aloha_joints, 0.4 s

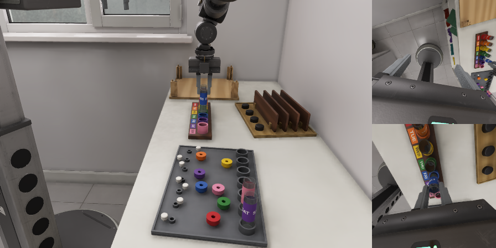R joints 58 63 -84 102 -69 -18 97, 407 -444 141, 0 0 -100, 46 -89 0, 26. L joints 133 -8 -134 106 -32 29 -158, 457 10 418, 0 0 -100, 0 -100 0, 110. Torso joints 908. Camera -478 -911 473, 77 47 -42, 52 -85 0
[2.318, -0.138, -2.330, 1.857, -0.564, 0.506, -2.749, 1.00, 1.008, 1.103, -1.471, 1.777, -1.213, -0.322, 1.690, 0.23, 0.908]

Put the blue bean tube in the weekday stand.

[2.318, -0.137, -2.331, 1.857, -0.564, 0.506, -2.750, 1.00, 0.980, 1.094, -1.477, 1.745, -1.176, -0.330, 1.656, 0.00, 0.908]
